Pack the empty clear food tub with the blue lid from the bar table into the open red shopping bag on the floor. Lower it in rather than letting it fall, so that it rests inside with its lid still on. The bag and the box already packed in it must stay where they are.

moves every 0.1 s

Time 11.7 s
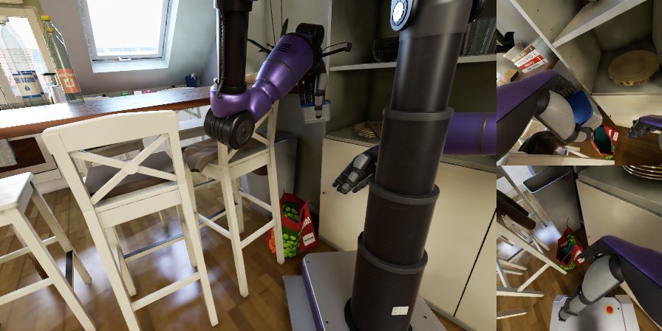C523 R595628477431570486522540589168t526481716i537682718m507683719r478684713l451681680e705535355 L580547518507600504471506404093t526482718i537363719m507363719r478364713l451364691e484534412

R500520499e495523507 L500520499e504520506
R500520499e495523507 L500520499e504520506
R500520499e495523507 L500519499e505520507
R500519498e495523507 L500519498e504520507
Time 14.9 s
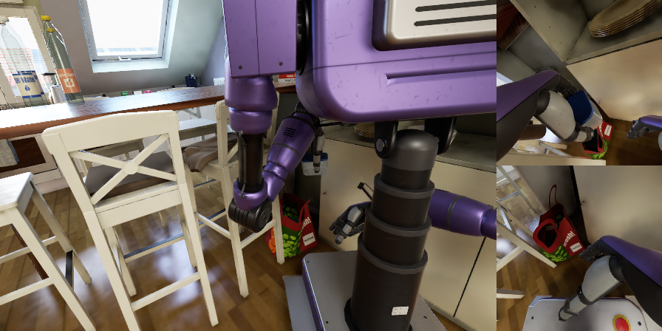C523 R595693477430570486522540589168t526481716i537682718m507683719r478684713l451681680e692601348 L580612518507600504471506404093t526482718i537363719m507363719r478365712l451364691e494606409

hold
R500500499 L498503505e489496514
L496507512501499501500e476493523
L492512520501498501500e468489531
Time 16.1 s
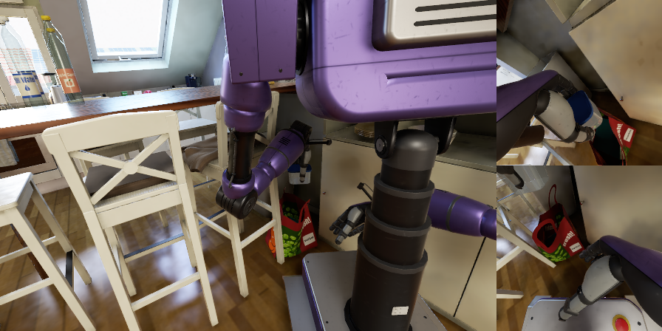C523 R595693477431571486522540589168t526481716i537682718m507683719r478684713l451681680e692601348 L567639548498600507484507401093t526482718i537363719m507363719r478365712l451364691e482601422

L483547517504494501500e502502494
L485549513504495501500
L487550508503497501500
L491547504503498501500
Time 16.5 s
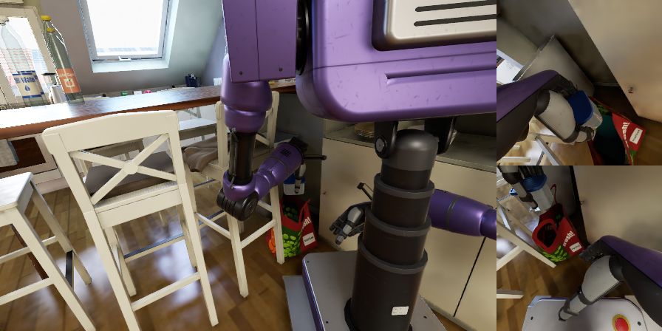C523 R595693477431571486522540589168t526481716i537682718m507683719r478684713l451681680e692601348 L559663557495600508491507401093t526482718i537363719m507363719r478365712l451364691e483602420

L495545501
L498542499503499500500e508502497
L500539499e500499505
L500537499e494496511
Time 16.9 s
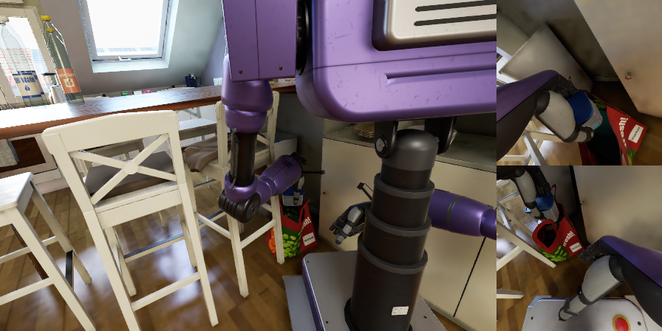C523 R595693477431571486522540589168t526481716i537682718m507683719r478684713l451681680e692601348 L558682557494599509493508401093t526482718i537363719m507363719r478365712l451364691e484602419

L499536498e500497509
L499534498e508500505
L500534498e512501505
L501534498e514501506
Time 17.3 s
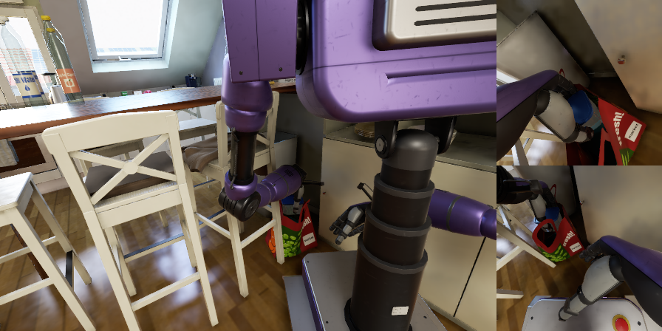C523 R595693477431571486522540589168t526481716i537682718m507683719r478684713l451681680e692601348 L558698557494599509493509401093t526482718i537363719m507363719r478365712l451364691e485602421

L501533498e515501506
L500533498e516501507
L500533498e517501508
L501531498e518500509
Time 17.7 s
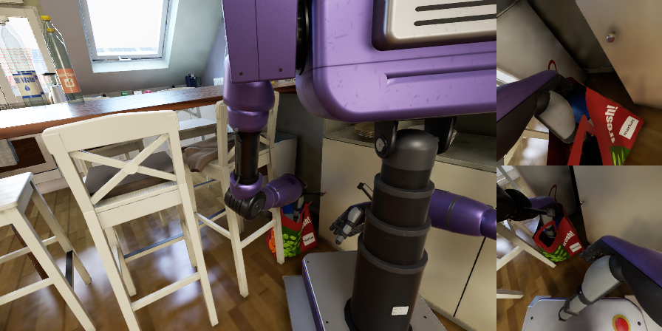C523 R595693477431571486522540589168t526481716i537682718m507683719r478684713l451681680e692601348 L558713557494599509493509401093t526482718i537363719m507363719r478365712l451364691e490602422

L500528499t501486499i500507499m500504499r500501500l501502500e519500510
L500524499e518499510
L500521498e517499510
L500517498e516498510
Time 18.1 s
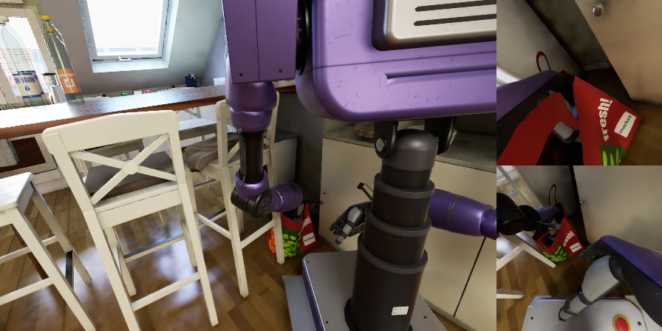C523 R595693477431571486522540589168t526481716i537682718m507683719r478684713l451681680e692601348 L558724557495599509492509401093t527482718i537363719m507363719r478365712l452365691e496602424

L501514498e515498510
L501510499e513498510
L500507499
hold
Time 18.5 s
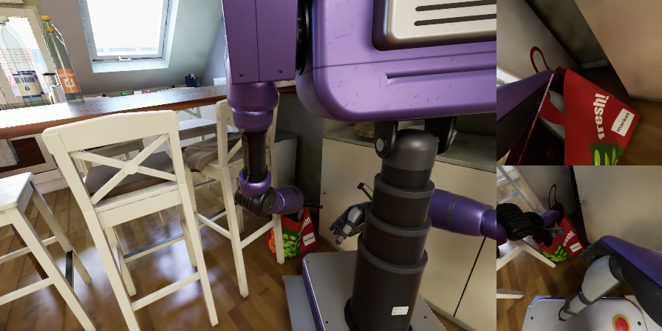C523 R595693477431571486522540589168t526481716i537682718m507683719r478684713l451681680e692601348 L558730557495599510493510401093t527482718i537363719m507363719r478365712l452365691e499602425

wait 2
L500500499
hold
Li500507500
Lt500491500i500501501m500499500r500496501l501500501
Lt499504501i500488501m500488501r500489501l500488501
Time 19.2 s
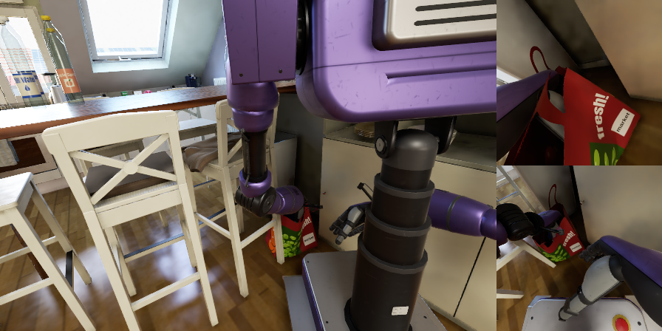C523 R595693477431571486522540589168t526481716i537682718m507683719r478684713l451681680e692601348 L558731557495599510493510401093t527482718i537363719m507363719r478364712l452364691e499602425

Lt499515500i500480500m500486501r500475500l500474498
Lt500518500i500478499m500478500r500477500l501479498
Lt500513499r500485499
Ll500495498
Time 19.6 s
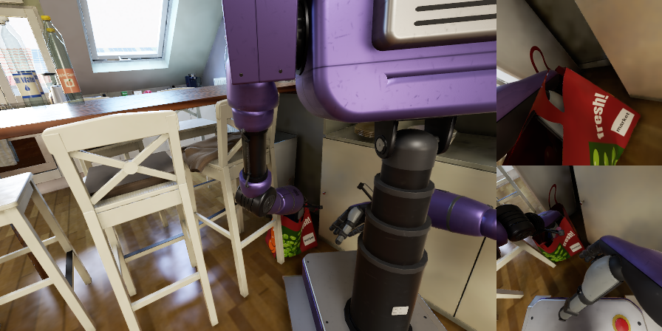C523 R595693477431571486522540589168t526481716i537682718m507683719r478684713l451681680e692601348 L558731557495599510493510401132t526498718i537339719m507340720r478338713l452340690e499602425

Lt500501500i500499500
Ll499494498
L500496499
L500493499
